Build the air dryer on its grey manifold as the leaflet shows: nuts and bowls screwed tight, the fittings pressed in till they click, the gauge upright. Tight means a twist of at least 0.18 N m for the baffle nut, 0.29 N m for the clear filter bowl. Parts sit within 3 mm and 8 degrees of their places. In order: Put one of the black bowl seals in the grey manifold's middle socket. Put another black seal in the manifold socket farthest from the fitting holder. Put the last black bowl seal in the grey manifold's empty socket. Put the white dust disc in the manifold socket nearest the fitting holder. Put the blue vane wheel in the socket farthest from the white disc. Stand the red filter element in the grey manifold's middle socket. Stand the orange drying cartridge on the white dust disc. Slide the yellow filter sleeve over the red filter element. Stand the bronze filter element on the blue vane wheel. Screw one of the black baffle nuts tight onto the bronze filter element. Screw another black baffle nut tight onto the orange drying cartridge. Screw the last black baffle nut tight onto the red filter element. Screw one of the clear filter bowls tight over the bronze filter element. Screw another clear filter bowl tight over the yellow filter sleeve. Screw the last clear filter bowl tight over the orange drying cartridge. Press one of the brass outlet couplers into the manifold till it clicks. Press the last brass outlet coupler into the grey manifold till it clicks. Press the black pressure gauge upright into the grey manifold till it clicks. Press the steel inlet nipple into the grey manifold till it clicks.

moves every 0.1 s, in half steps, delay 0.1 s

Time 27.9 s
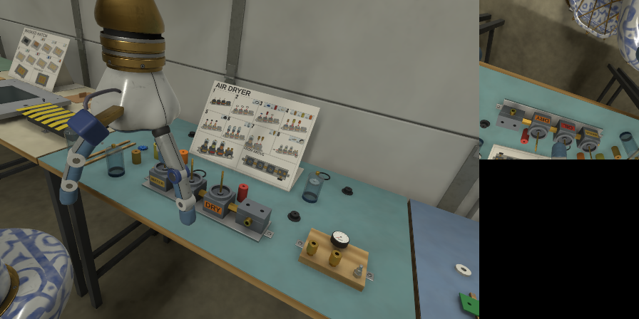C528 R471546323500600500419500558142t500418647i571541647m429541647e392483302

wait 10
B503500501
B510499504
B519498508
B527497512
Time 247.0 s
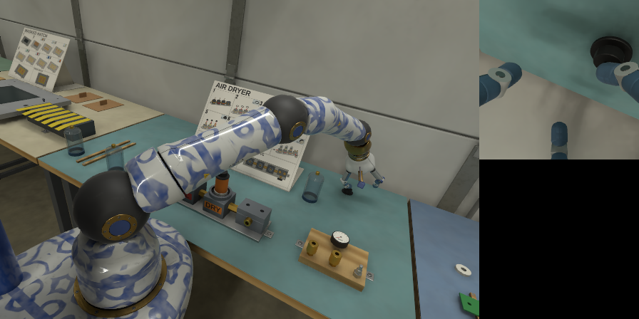C528 R618607444550579535432511573077t500454647i540523647m460523647e522537376

R500502500
Ri503500500
R501502498i504500500
R495502488499500502500
R488502476497500503500i505501501
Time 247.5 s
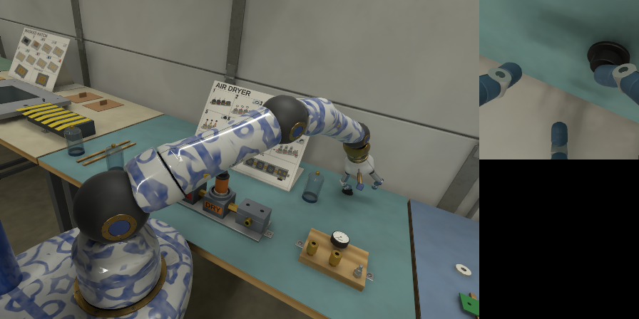C528 R617608444550579535432510573075t500454647i537523646m460523647e523537376

R482502462494500507500i506501501
R478504454493500510500i506502501
R474504451493500510500i507502501
R473506447493500510500
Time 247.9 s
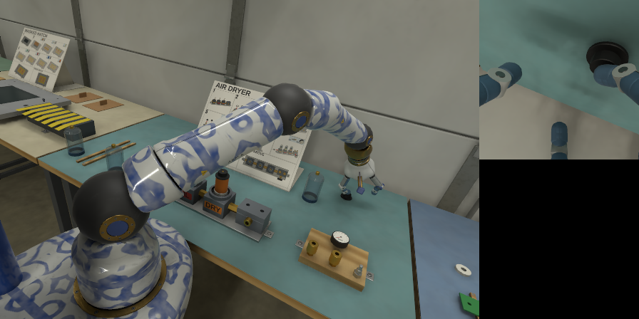C528 R613608435546583532432510573075t500454647i537523646m460523647e522530372

R473506447493498510500i508502501
R475506447492500512500i509502501
R477506450490500512500i510502501
R476508452491498510500
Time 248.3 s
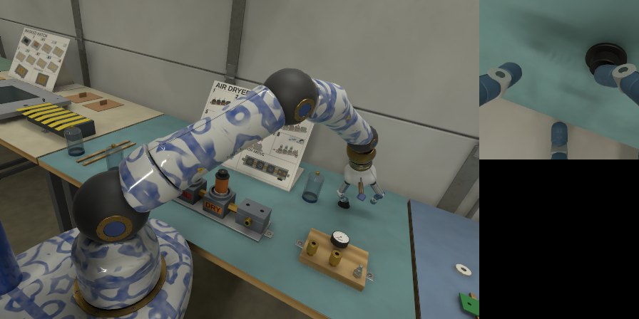C528 R607609423539588527431508572075t500454647i537523646m460523647e520522365

R480508459493500509500i511502501
R486506469496500507500
R492506483i512502501
R498506493498500501500
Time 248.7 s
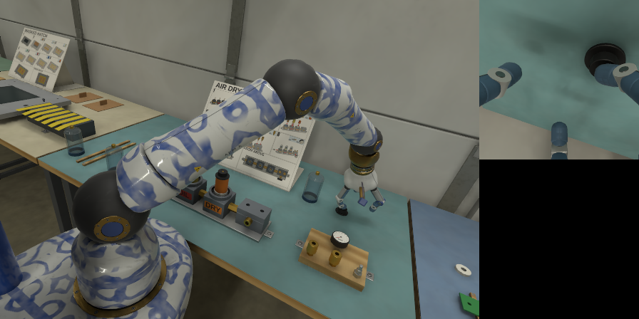C528 R603609415534591524431507572076t500454647i538523647m460523647e520518361

hold
Ri511502500
hold
hold
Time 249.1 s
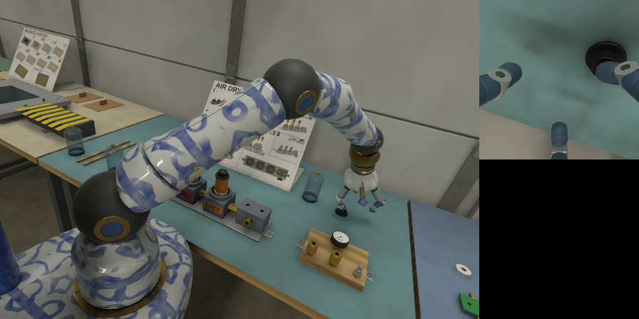C528 R603609415533591524431507572077t500454647i541522646m460523647e519518360

R502504501t500501500i508503501m500499500
R500486500t500506500i496498501m505497500
R500468500498498499500t500512500i490496501m510494500
R496464501495494503500t500512500i489496500m511494500
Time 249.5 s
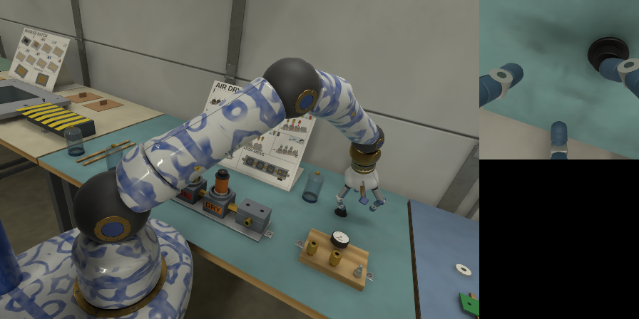C528 R603607415533592523431507572075t500457647i543523647m462522647e519518360

R492476500492492508500t500512500i489495500m511494500
R488488499486486515500t500505500i489494500m505497500
R482492499480482519500t500505500i493496500m505497500
R478494498479480521500t500503500i494497500
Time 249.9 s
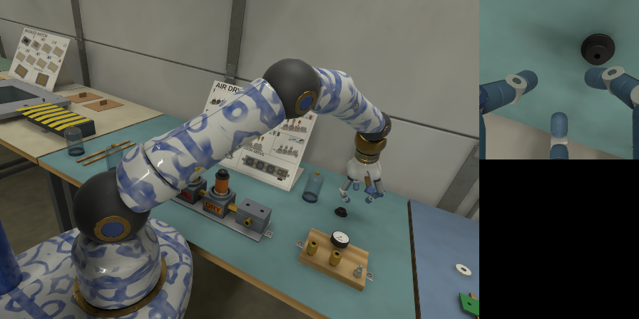C528 R600602414524596517424507565048t500469647i529516647m472516647e519518361

R476496497479480523500t500504499i496498498m505497498
R478500496481482524500t500509498i489494496m512493496
R482504497484484520500t500501500i499499500m501500500
R486512498490488514500t500498501m498501501
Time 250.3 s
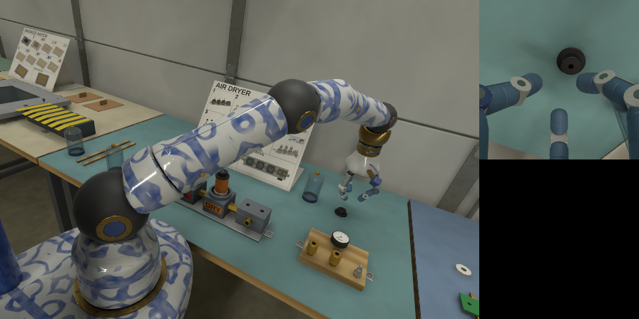C528 R595602413506600505415503552032t500476646i521512645m480511645e523527366

R490516499493492509500
R496510501
R498504499
hold
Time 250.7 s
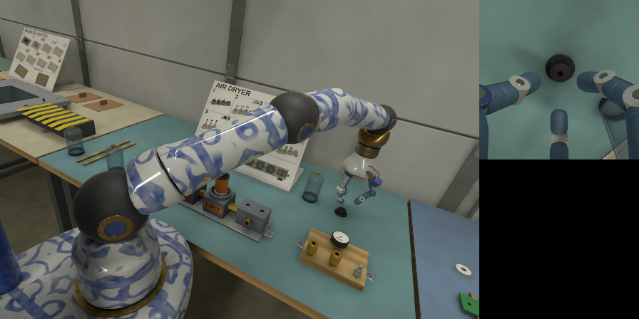C528 R593605413500600500412500548039t500472647i524514647m476514646e525533369

R500500500
hold
R500500500
R500508500
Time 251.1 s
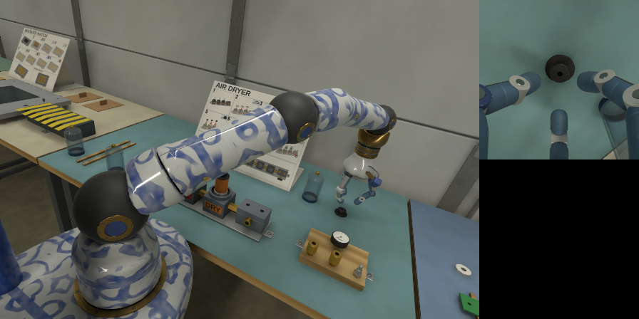C528 R593605413500600500412500548040t500472647i524514647m476514646e525533369

R500526500
R500538500
R500542500
R498540499
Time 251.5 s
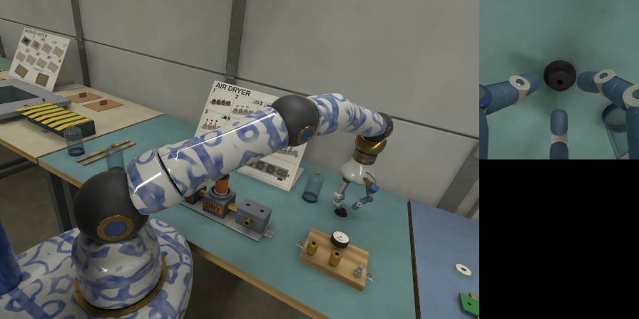C528 R593611413500600500412500548040t500472647i524514647m476514647e525534369

R500534500
R500522500
hold
hold
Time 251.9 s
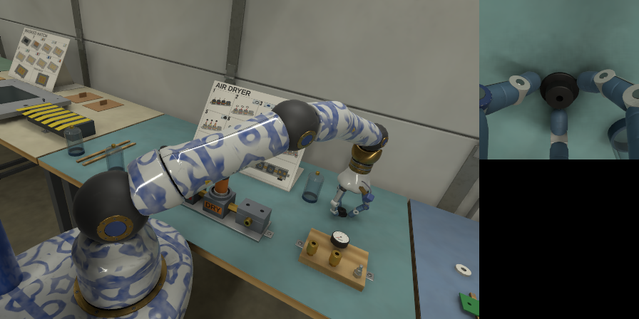C528 R593617413500600500412500548040t500472647i524514647m476514647e526536369

R500500500
hold
Rt500506500i495498500m504498500
hold
Ri495497500m504498500
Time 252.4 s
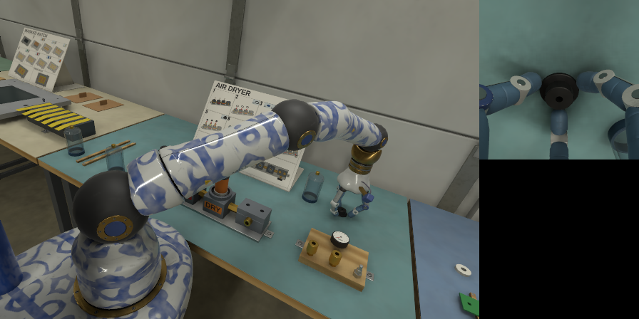C528 R593617413500600500412500548036t500474647i523513647m477513647e526536369

Rt500506500i495497500m504497500
Rt500506500i499499500m504497500
Rt500501500i498499500m501500500
Rt500505497i492495496m507496497
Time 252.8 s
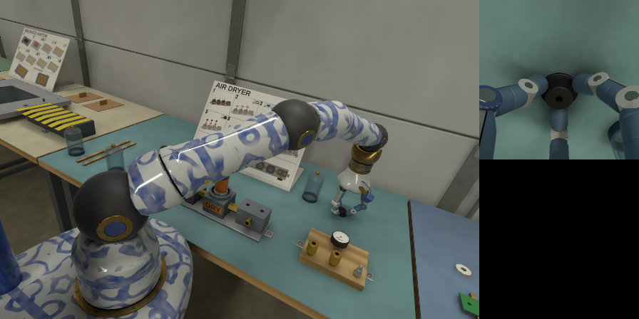C528 R593617413501600500412500548027t500480647i520512647m481511647e526536369

hold
Rt500507497i490494496m508495496
Rt500507498i490494496m509495496
Ri489494496m510494496
Rt500508497i488493495m511494495
Rt500509496i487493494m512493494
R500492500t500510496i486492493m514493494
R500474500t500510495i485491492m515492492
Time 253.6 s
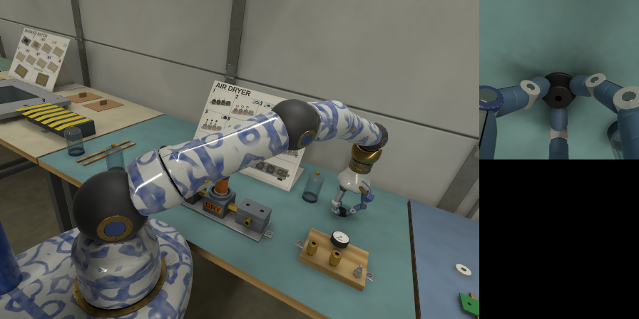C528 R593617413500600500412500548023t500482646i517510647m482510647e526536369

R494448498500498500500
R483426495500494500500t500511495i483490491m517490491
R465418490500488500500t500512494i482489489m518490490
R446418487499480502500
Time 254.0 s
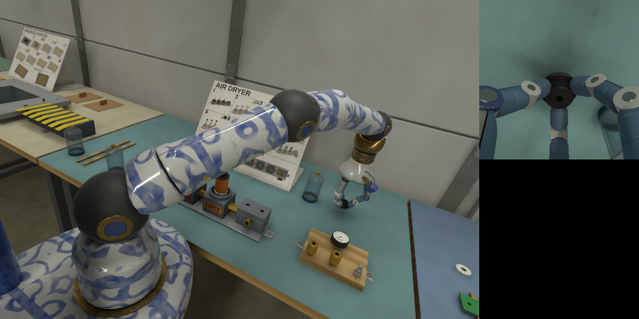C528 R591606412501600501411500546023t500483645i517510647m482510647e524530368

R427422486499474502500t500513494i480488488m520489489
R415430486499472502500t500514493i479487487m521488488
R408440487499472502500
R403452489499472502500
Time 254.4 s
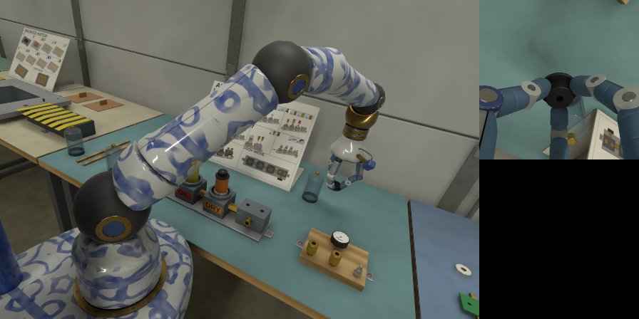C528 R576590409501600501404501530023t500483645i517510647m482510647e512510360

R398460494499474502500
R392468499498474501500
R393476503498472501500
R393480505499472502500
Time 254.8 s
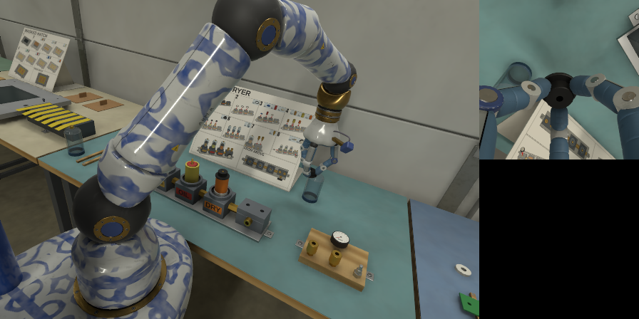C528 R554581407501600501400501510023t500483645i517510647m482510647e496495353

R392484509499474504500
R389488510499474504500
R390492513499474502500
R390494513499476502500
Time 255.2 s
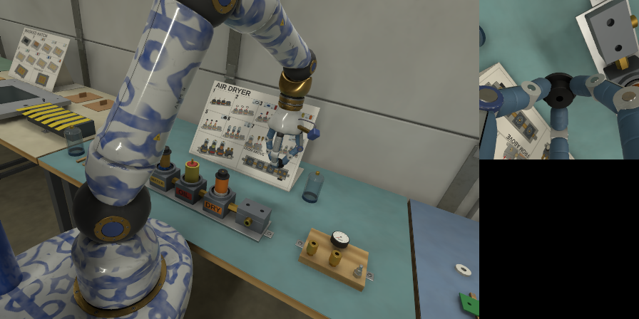C528 R530577409501600500401501489023t500483645i517510647m482510647e481487349

R390494513499476504500
R390496513499474502500
R391496511499474502500
R391496511499472502500
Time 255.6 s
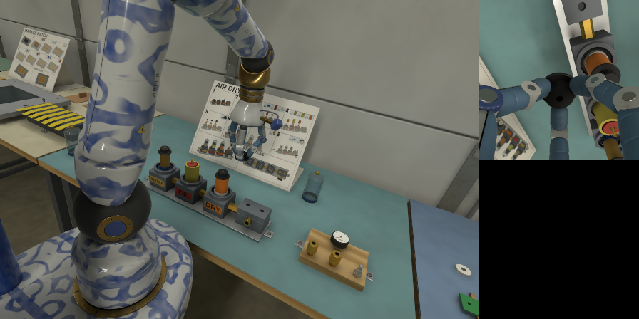C528 R506576411501600500405501470023t500483645i517510647m482510647e466483346

R393500510499472502500
R400508509501476502500
R419516508501482502500
R446524506499490502500
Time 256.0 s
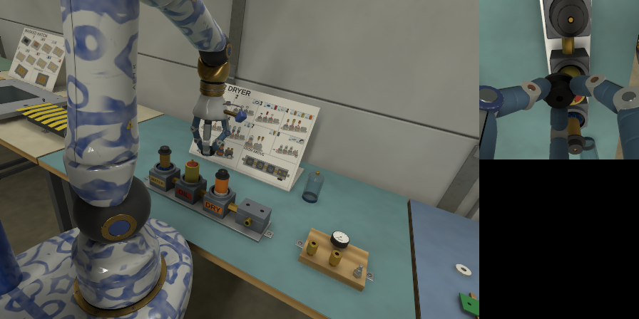C528 R483576413501600501412501452023t500483645i517510647m482510647e456482342

R472522505
R489510501499498502500
hold
hold
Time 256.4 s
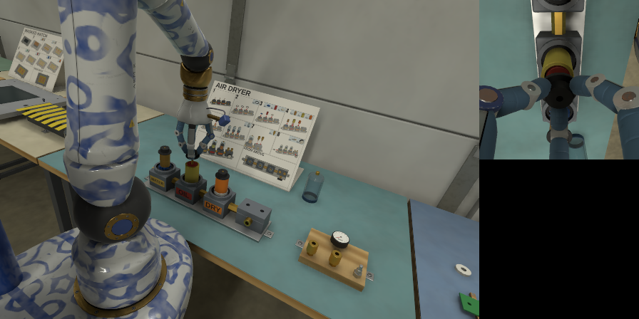C528 R475580413501600500415501448023t500483645i517510647m482510647e455482342

hold
R502506501
R503512503
R503512503
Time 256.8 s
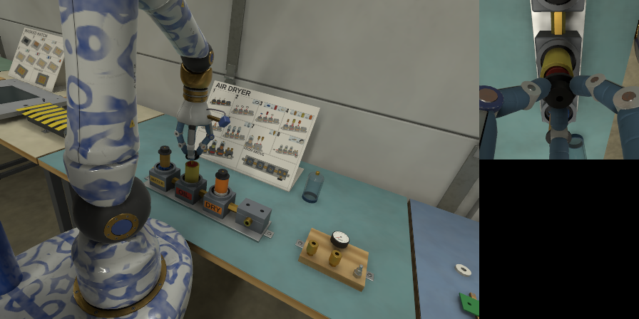C528 R475581413500600500415500448023t500483645i517510647m482510647e456482343

R499508502
R498508501
R498512501
R500512500
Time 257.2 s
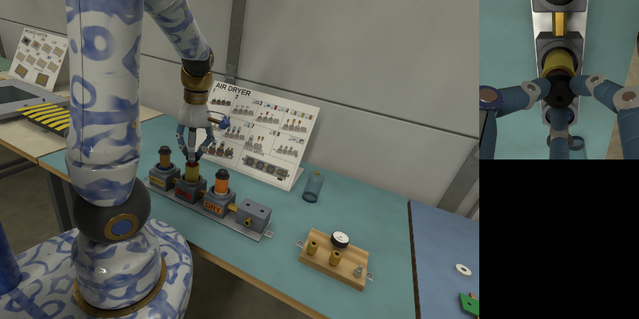C528 R475583414500600500415500448023t500483645i518510647m482511647e457482344

R500512500
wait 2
R498498501
R498486501
R500484500
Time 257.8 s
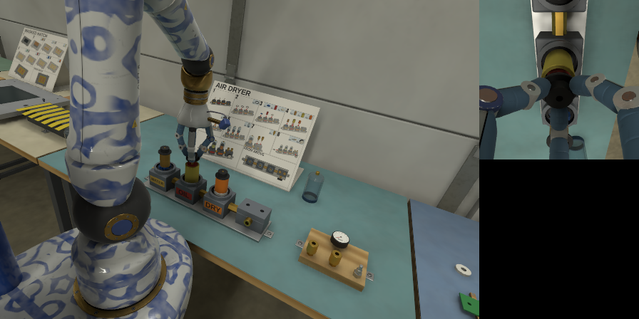C528 R475582414500600500415500448023t500483645i517510647m482510647e457482344

R501492498
hold
hold
R501504498
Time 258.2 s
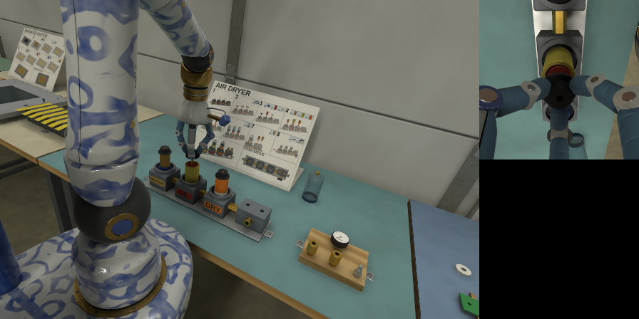C528 R475580414500600500415500448023t500483645i517510647m482510647e456482343

R503510497
R501512498
R498510501
R498508501
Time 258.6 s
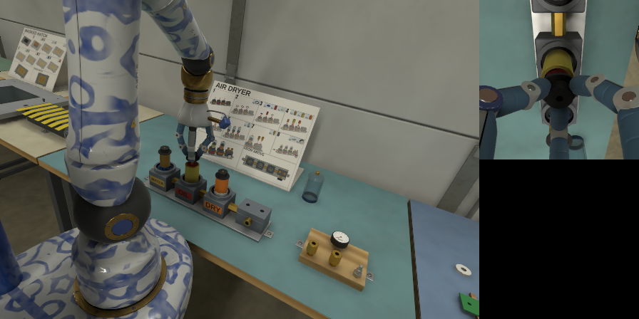C528 R475582413500600500415500448023t500483645i517510647m482510647e457482343

R500508500
R500506500
hold
hold
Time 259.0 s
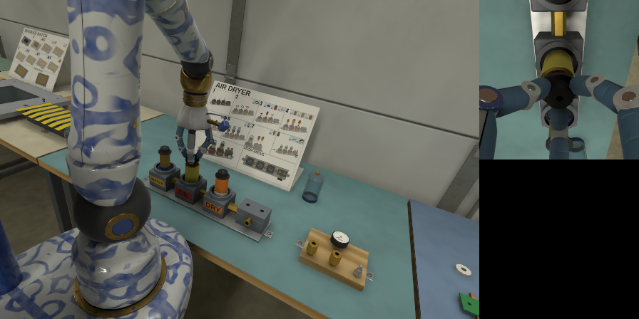C528 R475584414500600500415500448023t500483645i517510647m482510647e458482344

hold
R500504500
R500508500
R500508500
R500508500500508500500
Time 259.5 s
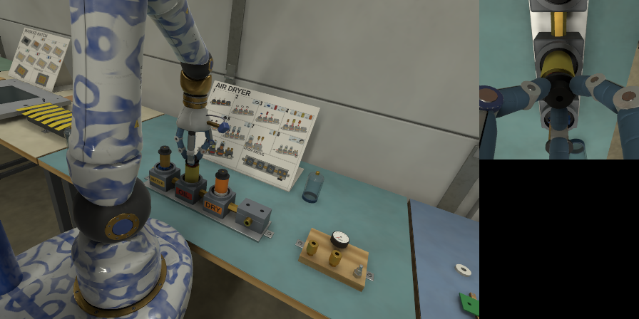C528 R475585414500600500415500448023t500483645i517510647m482510647e458482344

R500504500500546500500
R502504501500584500500
R502506501500602500500
R500506500500604500500
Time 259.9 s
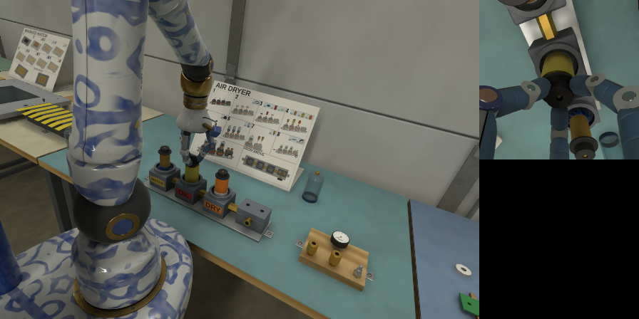C528 R475586413500600500401500488023t500483646i518509647m482511647e459482345

R500506500500606500500
R502506499500606500500
R502506499498608499500
R501506498498606499500
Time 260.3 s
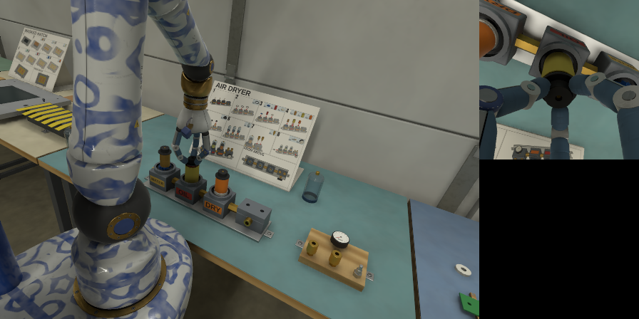C528 R475586414499600501423499563023t500482646i518509647m483511647e459482345

R501506498498606499500
R501506498498606499500
R501504498498606499500
R501504498498604499500
